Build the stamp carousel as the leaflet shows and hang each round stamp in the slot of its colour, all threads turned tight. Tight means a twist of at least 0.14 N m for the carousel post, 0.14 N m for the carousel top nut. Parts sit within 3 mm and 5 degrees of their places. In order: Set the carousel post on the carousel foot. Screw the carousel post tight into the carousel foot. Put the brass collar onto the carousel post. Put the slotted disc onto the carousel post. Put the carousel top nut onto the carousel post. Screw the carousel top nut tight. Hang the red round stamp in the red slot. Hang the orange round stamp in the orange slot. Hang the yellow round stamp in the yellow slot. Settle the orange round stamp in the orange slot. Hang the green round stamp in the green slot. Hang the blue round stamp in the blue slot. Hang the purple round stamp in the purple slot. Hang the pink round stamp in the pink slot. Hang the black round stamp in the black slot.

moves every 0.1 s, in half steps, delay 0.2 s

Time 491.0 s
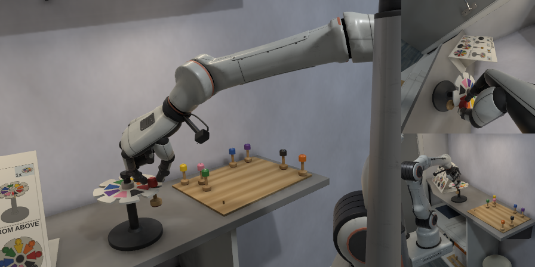C515 R463576442494588546401500488009t522545676i522587678m510564589r486561580l469560572e595506384

R502498501500504500500t500498500i499502500
R500498500500504500500t500496500i500504500
R501488503t500495500i500505500m500499507r500499502l501498505
R506474507500502500500t500496500m500499506r500497509l500498504
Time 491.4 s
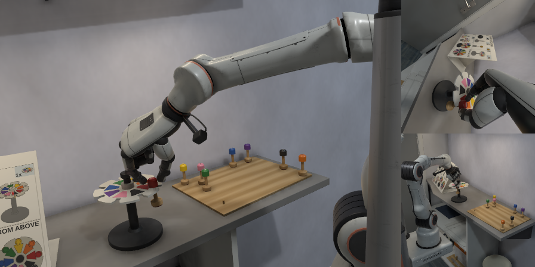C515 R463576442496588546400500490013t522543676i522590678m510564589r486561580l469560572e594506385

R517468521500504500500m499499510r500499507l501497508
R527472538500506500500m499500505r500499504l500499505
R541486557500510500500t500499500r500500503l500500504
R551500573500512500500m500500503l500500502
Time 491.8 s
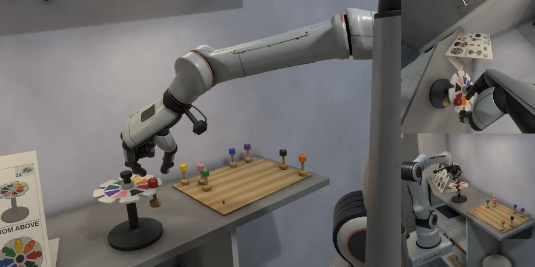C515 R467570448497588547400500494018t521539676i522594678m509562598r486558587l469556580e595506383

R557506584500514500500m500500503r500500503l501500502
R559508585500514500500i499500500m500500503r500500503l501500502
R561510586501514498500m500500503r500500503l501500502
R562510584501514498500m500500503
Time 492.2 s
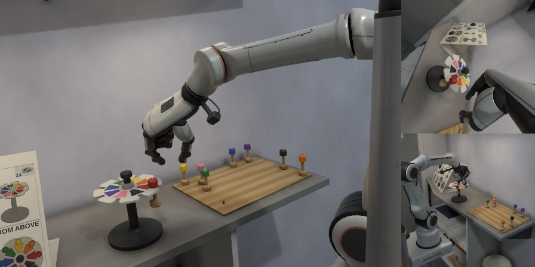C515 R478571464500589546400499503018t521539676i522594678m509562601r486558591l469557582e594507377

R562510582501514498500m500500503r500499502l500499501
R566510579501514498500m500500503
R572510575503516499500
R578510571503516497500
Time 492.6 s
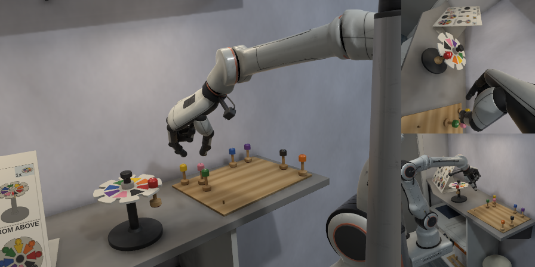C515 R492573481505589545401499513019t521538676i521595678m509561604r486557594l469556584e588506374

R581510564502516496500
R585510559501516498500
R589510552501516498500
R592512545501516498500
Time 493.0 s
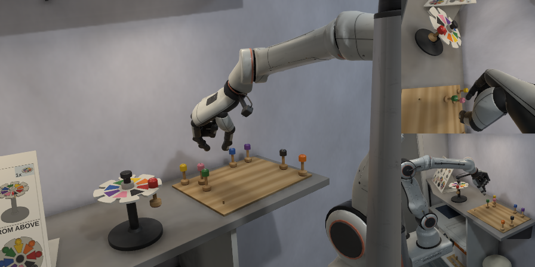C515 R512576497511589544403499526018t521538676i521595678m509561606r486557594l469556584e582505373

R594512539501514498500
R597512532502514496500
R600512526502516496500
R599510519499516497500
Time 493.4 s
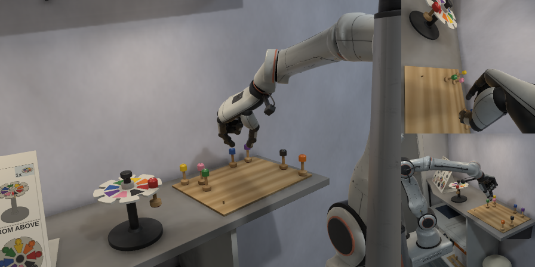C515 R533578505515589543407499536018t521538676i521595678m509561606r486557594l469556584e577505371

R599510517499514497500
R602510516499514497500
R600512515499514497500
R600512515500514496500
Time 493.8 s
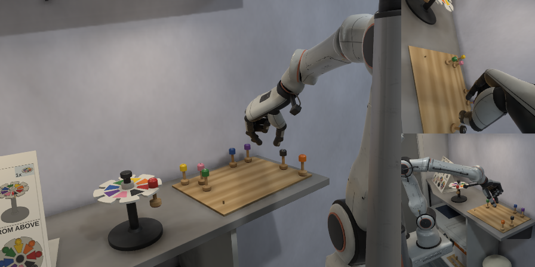C515 R553580509518589541410498544018t521538676i521595678m509561606r486557594l469556584e572505371

R588514512500514496500
R576514511499512497500
R551518507499508497500
R529520504
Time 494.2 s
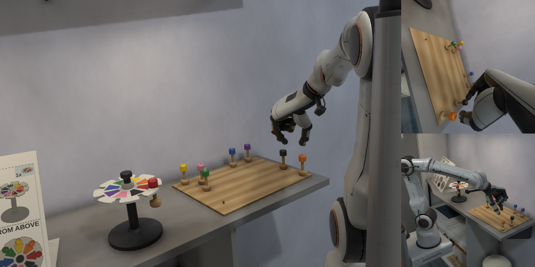C515 R574583512523589539415499553019t521538676i521595678m509561606r486557594l469556584e568505375

R513514501499502497500
hold
hold
hold
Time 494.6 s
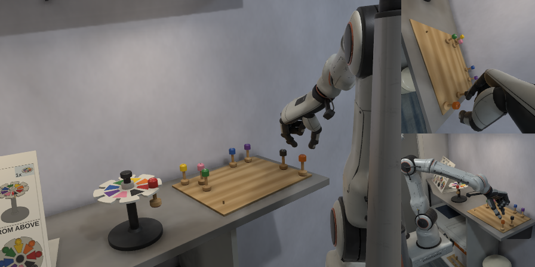C515 R577586512524590538416500554019t521538676i521595678m509561606r486557594l469556584e568504377

hold
hold
R497500501
hold
hold
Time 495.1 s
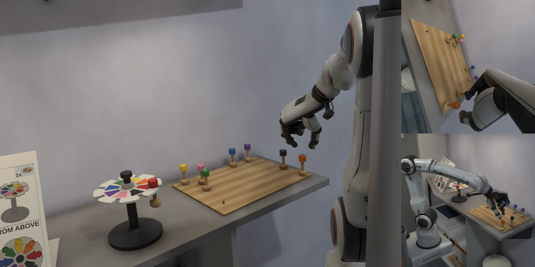C515 R576586512524589538416500554019t521538676i521595678m509561606r486557594l469556584e568504376

R500500500
hold
R499504502
R502514505
R502526510
R502534510
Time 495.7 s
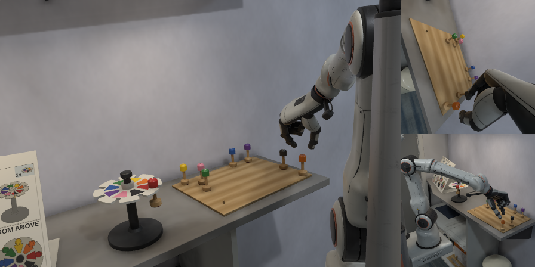C515 R576587513524589538416500554019t521538676i521595678m509561606r486557594l469556584e569504377

R503536508
R503532503
R500520500i501500500m499501500l501500500
R498508499
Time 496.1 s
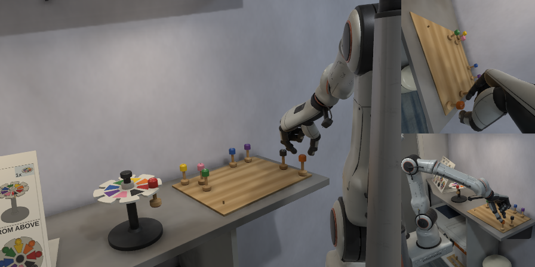C515 R577595515524590537416500554019t521538676i521595678m509561606r486557594l469556584e570503382

hold
hold
Rt500503500i500497500
Rt500504500i500496500
Rt500504500i500496500
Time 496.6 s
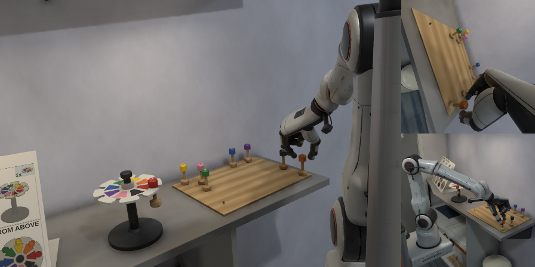C515 R577596515524589538416500554017t521540676i522594678m508562605r486557594l470556584e570503382

Rt500504500i500495500
Rt500503500i500495500
Rt500503500i500495500
Rt500503500i500495500
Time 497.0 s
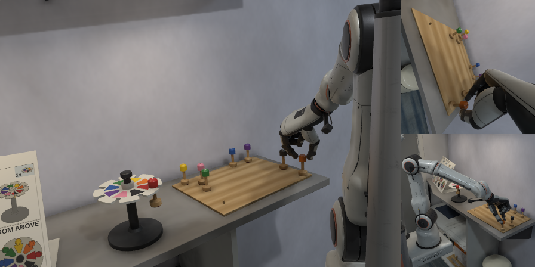C515 R577596515524589538416500554010t522544676i523588678m508562605r486557594l470556584e570503382

Rt500499500i499498500
Rt500505499i500494498m500500498r500500498l500500499
Rt501511497i501489496m501499495r500500496l500500496
R500496500t501516495i502486495r500500496l501501496
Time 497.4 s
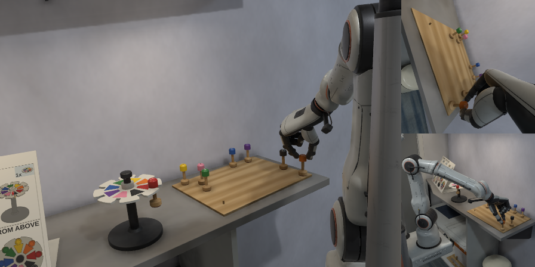C515 R577596515524589538416500554009t521544677i522586678m508562605r486557593l470556584e570503382

R494482499500498500500i502488496m500500495r500500496l501501496
R480470496500492500500i502487496m500500495r500500496l501501497
R456470490500484500500i502486496r500500496l501501497
R432476486500474500500m500500496r500501496l500501497
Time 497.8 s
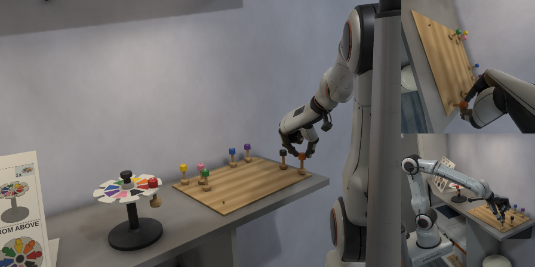C515 R573592514523589539414500550007t521546676i522585678m509562598r486557587l470557578e570503380

R412482481500466500500m500500496r500501496l500501497
R402484479500462500500
R398484479499462502500m500500496r499501496l500501497
R398484479501462503500
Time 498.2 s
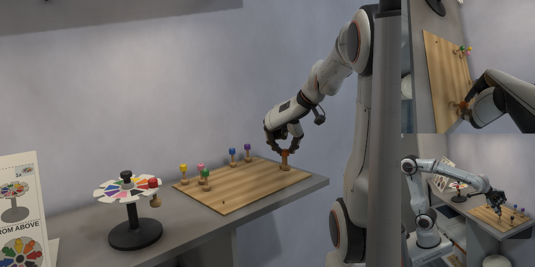C515 R556588511515589543405501531007t521546676i522586678m509562594r487558583l470558575e571504378

R399486476501460503500m500501497r499502498l500501498
R402486470498460504500
R402484464498460504500m500502498r500502499
R406484461498460504500
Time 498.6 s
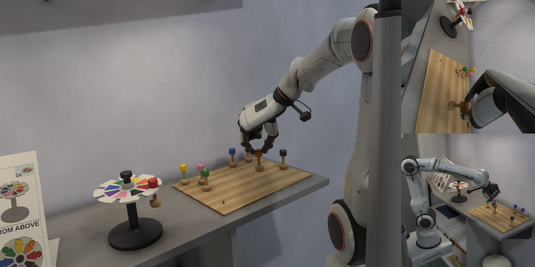C515 R533585505502589546400501502007t521546676i522586678m509563590r486559580l469559573e573504380

R408484455498458504500
R411486450498458504500
R413486444499460502500
R416486442499460502500
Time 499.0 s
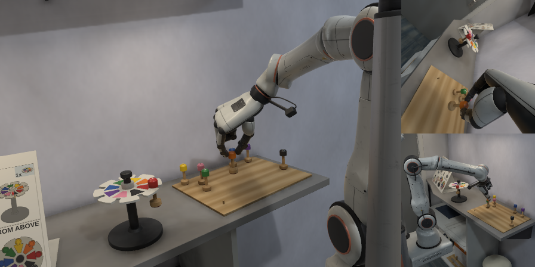C515 R512581495488589545404501471008t521546676i522586678m510565589r486560580l469559573e575503383

R421484437498460504500
R422484433498460504500
R424484434498462504500
R424486434497462503500
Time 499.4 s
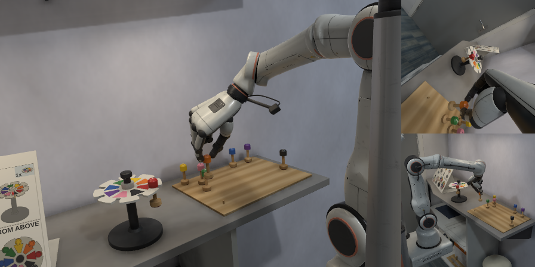C515 R491578480474588539419502442008t521546676i522586678m510565589r486560580l469559573e576503386

R424486434497464503500
R429490438499470502500
R438492447499478502500
R449494458497486503500
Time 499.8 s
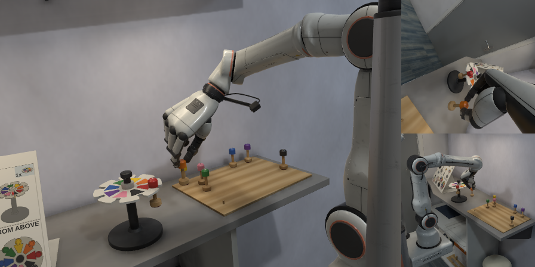C515 R477575467466588532434502425008t521546676i522586678m510565589r486560580l469559573e574503390

R463498469
R476498481
R489498491
hold
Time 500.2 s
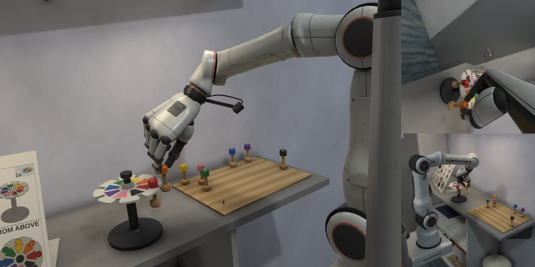C515 R467575459464589529438500421008t521546676i522586678m510565589r486560580l469559573e573503392

hold
hold
hold
R503498499
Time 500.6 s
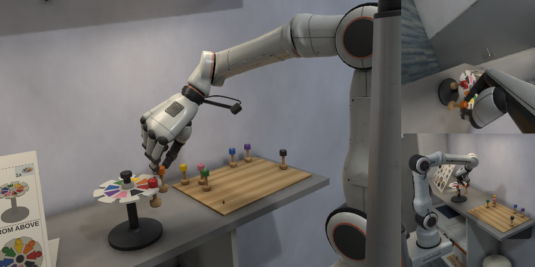C515 R467575459463589529438500421008t521546676i522586678m510565589r486560580l469559573e573503392

hold
R504498500
hold
hold
R492500492t500513497i503485495r499501499
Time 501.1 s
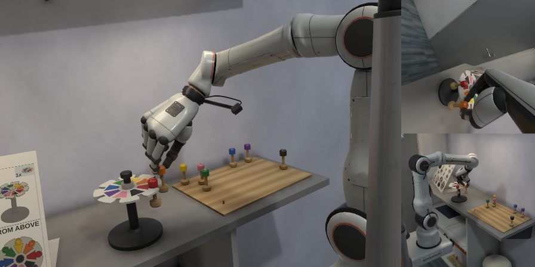C515 R468575459463588529438500421008t521546676i522586678m510565589r486560580l469559573e573503392

R483500484
R478500481
R479498482
R483498484502502501500
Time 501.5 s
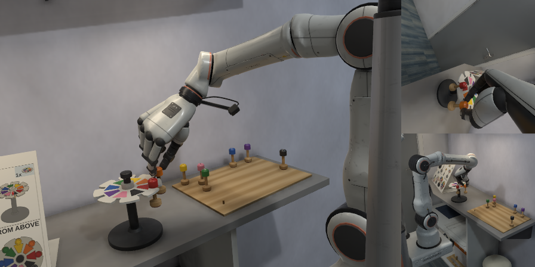C515 R464575456464589529438500421008t520546676i523585678m510565589r485561580l469559572e573503392

R488498484501506503500
R496498485499514502500t502515496
R505500485500522500500
R507500479502532501500
